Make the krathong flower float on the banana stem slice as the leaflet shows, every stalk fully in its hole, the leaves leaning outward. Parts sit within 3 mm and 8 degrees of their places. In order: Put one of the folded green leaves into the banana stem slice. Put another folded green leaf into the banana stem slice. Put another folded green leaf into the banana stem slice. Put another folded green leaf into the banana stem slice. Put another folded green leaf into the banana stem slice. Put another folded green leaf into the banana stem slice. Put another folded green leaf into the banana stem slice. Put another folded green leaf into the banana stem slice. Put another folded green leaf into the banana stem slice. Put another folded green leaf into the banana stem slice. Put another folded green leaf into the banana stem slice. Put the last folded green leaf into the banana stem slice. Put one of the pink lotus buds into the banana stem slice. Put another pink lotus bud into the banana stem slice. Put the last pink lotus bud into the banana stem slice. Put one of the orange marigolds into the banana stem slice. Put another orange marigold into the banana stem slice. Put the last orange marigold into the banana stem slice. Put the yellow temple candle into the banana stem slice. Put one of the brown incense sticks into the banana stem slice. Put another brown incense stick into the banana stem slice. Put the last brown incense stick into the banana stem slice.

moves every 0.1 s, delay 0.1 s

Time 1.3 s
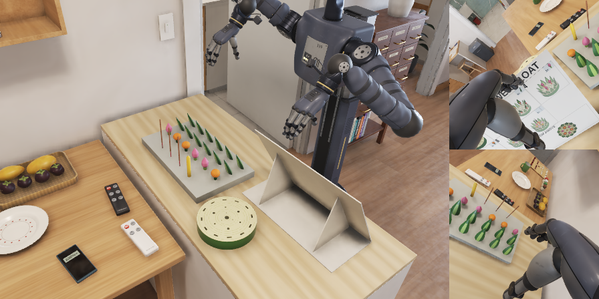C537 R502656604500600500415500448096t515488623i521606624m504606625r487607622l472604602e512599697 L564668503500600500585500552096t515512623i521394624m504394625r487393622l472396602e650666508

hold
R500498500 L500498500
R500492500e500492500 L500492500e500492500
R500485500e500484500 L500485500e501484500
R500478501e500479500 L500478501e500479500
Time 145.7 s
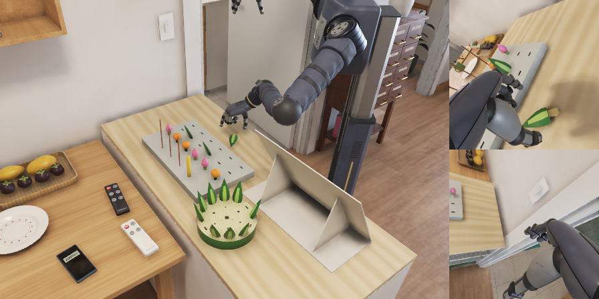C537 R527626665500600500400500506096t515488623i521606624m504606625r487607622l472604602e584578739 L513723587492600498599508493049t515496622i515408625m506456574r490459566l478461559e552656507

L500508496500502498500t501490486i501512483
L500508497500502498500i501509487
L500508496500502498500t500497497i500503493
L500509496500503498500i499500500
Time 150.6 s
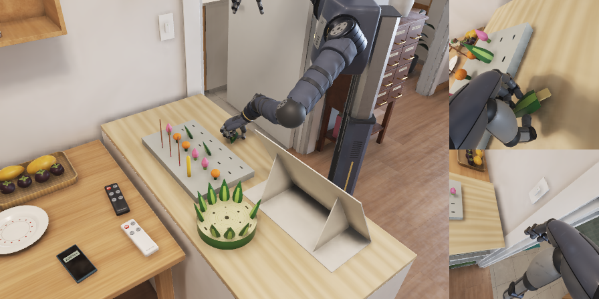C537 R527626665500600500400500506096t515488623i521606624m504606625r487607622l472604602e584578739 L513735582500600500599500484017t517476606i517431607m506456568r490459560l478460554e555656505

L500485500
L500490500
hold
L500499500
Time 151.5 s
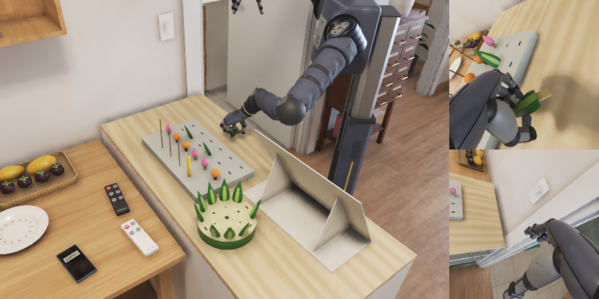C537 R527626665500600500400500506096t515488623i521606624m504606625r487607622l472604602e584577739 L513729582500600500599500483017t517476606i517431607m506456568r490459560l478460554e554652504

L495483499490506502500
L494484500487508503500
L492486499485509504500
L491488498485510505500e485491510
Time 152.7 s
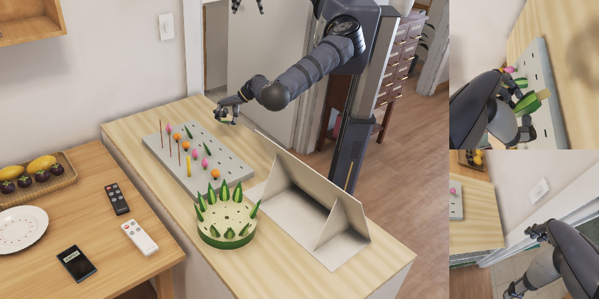C537 R527626665500600500400500506096t515488623i521606624m504606625r487607622l472604602e584578739 L500714577469581450585500448017t517476606i517431607m506456568r490459560l478460554e541644513

L489494495488510510500
L489495495488510510500
L489496494488510510500
L488497494488509510500
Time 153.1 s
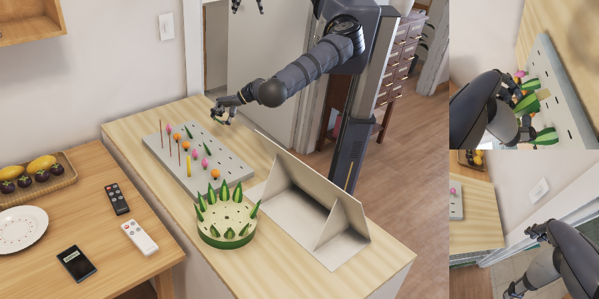C537 R527626665500600500400500506096t515488623i521606624m504606625r487607622l472604602e584578739 L495711575450565443576501435017t517476606i517431607m506456568r490459560l478460554e540643514

L488497494489509511500
L488499494490510512500
L488502493490510512500
L488510493491509511500
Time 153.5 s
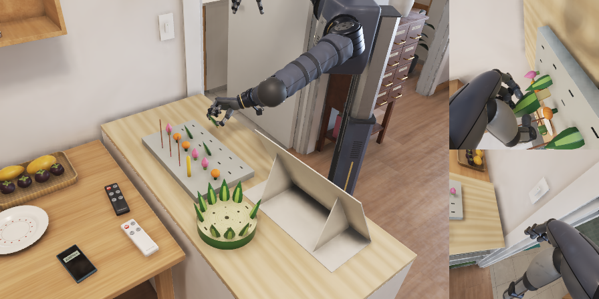C537 R527626665500600500400500506096t515488623i521606624m504606625r487607622l472604602e584578739 L489710572433546442566501425017t517476606i517431607m506456568r490459560l478460554e540643514

L489516494492508510500
L494520496495505507500e506517502
L498519499498503503500e506516502
L500512500
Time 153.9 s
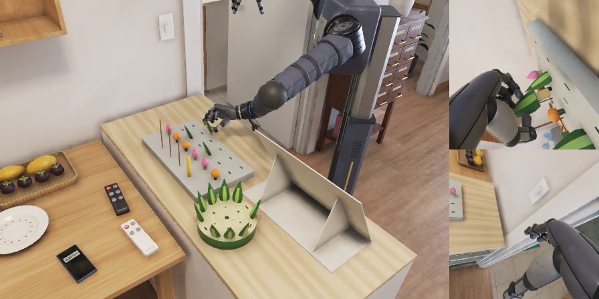C537 R527627665500600500400500506096t515488623i521606624m504606625r487607622l472604602e584578739 L485716570423532445558501419017t517476606i517431607m506456568r490459560l478460554e542649515

hold
hold
hold
L500501498
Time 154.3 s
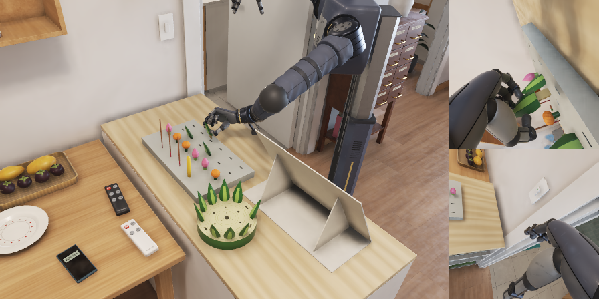C537 R527626665500600500400500506096t515488623i521606624m504606625r487607622l472604602e584578739 L485718570422531446558501418017t517476606i517431607m506456568r490459560l478460554e542649515

L500503497
L500505498
L500505499
L500504500
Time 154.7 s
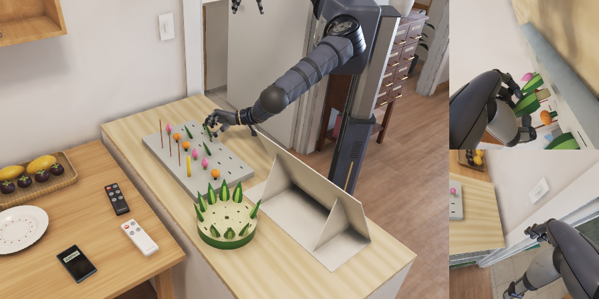C537 R527626665500600500400500506096t515488623i521606624m504606625r487607622l472604602e584578739 L484720569422531446558501418017t517476606i517431607m506456568r490459560l478460554e542650515

L500503500
L501503500
L501503500
L500504500
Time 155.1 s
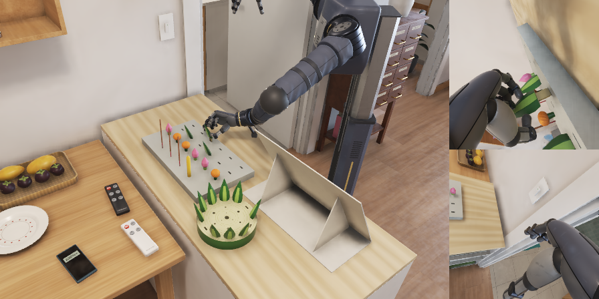C537 R527626665500600500400500506096t515488623i521606624m504606625r487607622l472604602e584578739 L485721569422531446558501418017t517476606i517431607m506456568r490459560l478460554e542651516

L500504500
hold
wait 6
L501501500
L501503500
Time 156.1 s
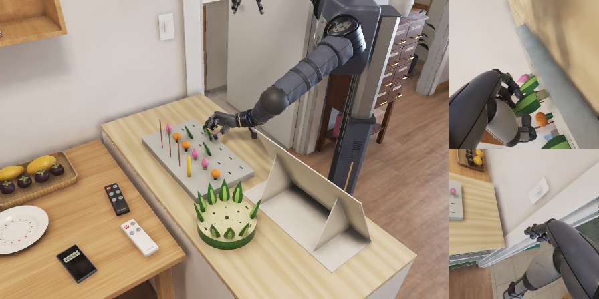C537 R527626665500600500400500506096t515488623i521606624m504606625r487607622l472604602e584578739 L485722569422531446558501418017t517476606i517431607m506456568r490459560l478460554e542652516

L501504500
L500504500
L500503500
L501503500
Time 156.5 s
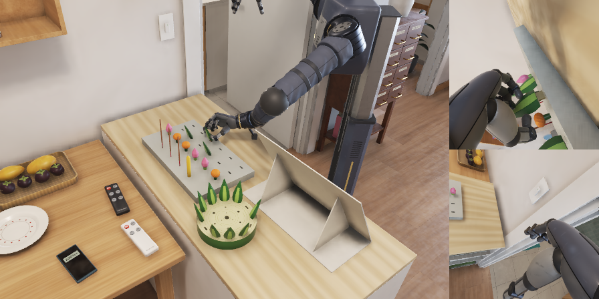C537 R527626665500600500400500506096t515488623i521606624m504606625r487607622l472604602e584578739 L485724569422531446558501418017t517476606i517431607m506456568r490459560l478460554e543653517

hold
hold
hold
Lt500499500i500502499
Lt499500500i500501500
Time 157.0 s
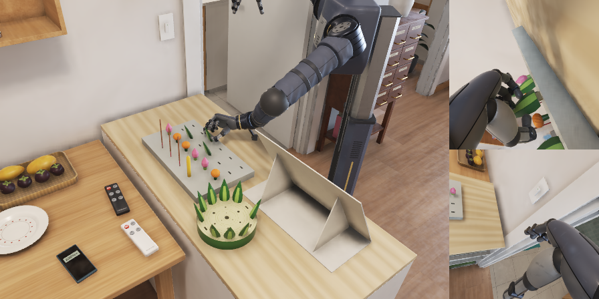C537 R527626665500600500400500506096t515488623i521606624m504606625r487607622l472604602e584578739 L485724569422532446558501418017t517476606i517431607m506456568r490459560l478460554e543653517

Lt500502500i500499500
Lt500503500i500497500
Lt500505501i500496500
Lt499505500i499493500m500500502r500500502l500500501
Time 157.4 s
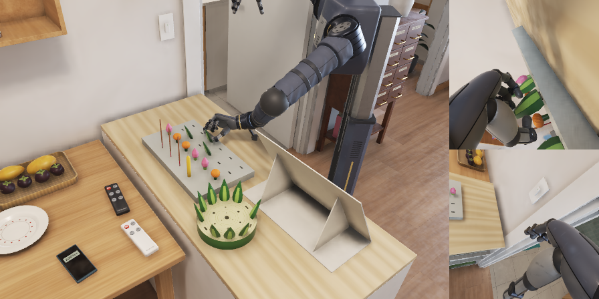C537 R527626665500600500400500506096t515488623i521606624m504606625r487607622l472604602e584578739 L485724569422531446558501418022t517479607i517428608m506456568r490459560l478460554e543653517

Lt499504500m500500504l500500502
Lm500500504l500500503
Lt500501500m500500504r500500502l500500502
Lr500500502l500500502
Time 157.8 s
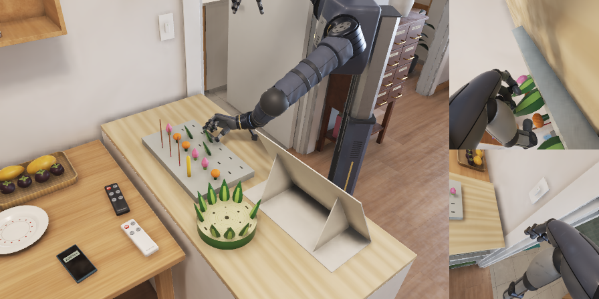C537 R527626665500600500400500506096t515488623i521606624m504606625r487607622l472604602e584578739 L485724569422531446558501418028t516483607i516423608m506456573r490459563l478460557e543653517

L500499501r500500502
L501498502r500500502
L503496503l501500501
L506494504
L508491505r500501501l501501501
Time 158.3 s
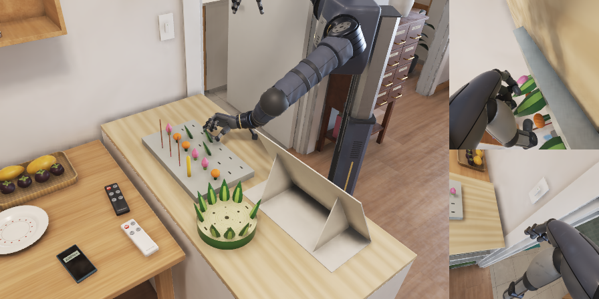C537 R527626665500600500400500506096t515488623i521606624m504606625r487607622l472604602e584578739 L486723570422531446558501418028t516483607i516423608m506456574r490459565l478460558e543653517

L510489506
L512486507e498496500
L513484509e497495501
L515482511e497496501
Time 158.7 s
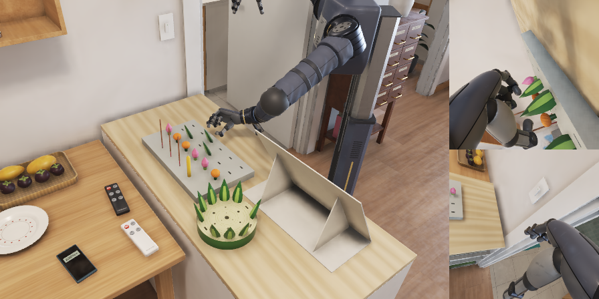C537 R527626665500600500400500506096t515488623i521606624m504606625r487607622l472604602e584577739 L490718573422532446558501418028t516483607i516423608m506456574r490460566l479461559e542651516

L516482511
L512486508
L505493503
L501498501
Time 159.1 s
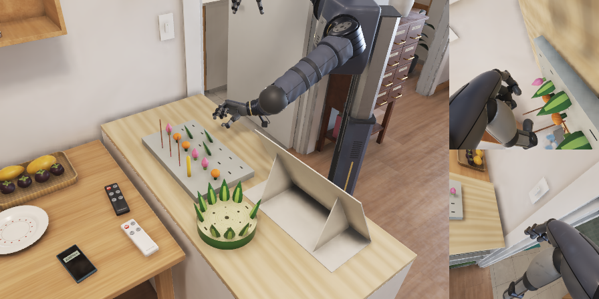C537 R527626665500600500400500506096t515488623i521606624m504606625r487607622l472604602e584578739 L496711577422532446558501418028t516483607i516423608m506456574r490460566l479461559e542651516

hold
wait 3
Lt501502504i500497506m500500505
Lt503509512i501488514m499495523
Lt501518516i503478516m499472544
